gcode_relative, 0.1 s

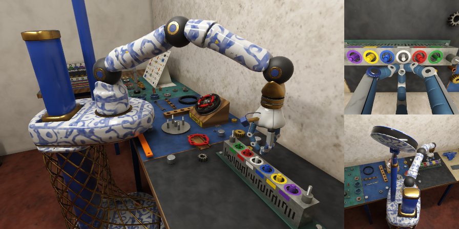R 602 -281 131, -1 0 -100, 17 98 0, 11, tips 0 -13 146, 12 6 146, -11 7 146. Base. Camera 316 -828 509, 0 91 -41, 100 -1 -4

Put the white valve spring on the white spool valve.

G91 G1 X-2.4 Y-0.1 Z-0.6 A0.0 B0.0 C0.0 S0.0
